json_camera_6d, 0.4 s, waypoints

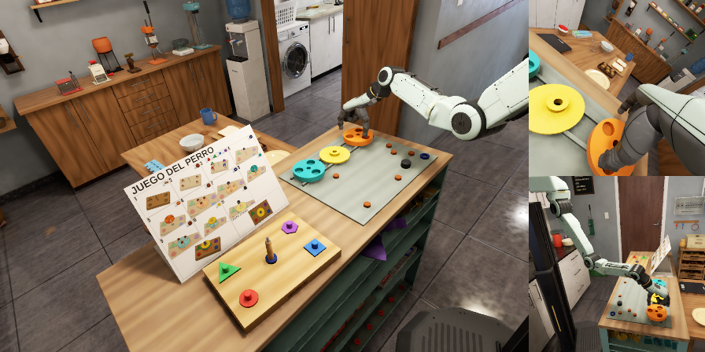R 365 -193 1214, 12 80 59, -70 -36 62, 62, tips 19 1 149, 19 111 150, 8 52 89, -14 48 79. Base. Camera 1590, -13 -79 -59
{"arm": {"position": [0.365, -0.193, 1.214], "rotation": [-0.705, 0.489, -0.515, -0.700, -0.359, 0.617], "gripper": 0.062, "thumb": [0.019, 0.001, 0.149], "index": [0.019, 0.111, 0.150], "middle": [0.008, 0.052, 0.089], "ring": [-0.014, 0.048, 0.079]}, "base": [0.000, 0.000, 0.000]}

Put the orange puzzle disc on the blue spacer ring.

{"arm": {"position": [0.379, -0.203, 1.237], "rotation": [-0.724, 0.489, -0.486, -0.678, -0.378, 0.631], "gripper": 0.061, "thumb": [0.019, 0.001, 0.149], "index": [0.019, 0.111, 0.150], "middle": [0.008, 0.052, 0.089], "ring": [-0.013, 0.048, 0.080]}, "base": [0.000, 0.000, 0.000]}
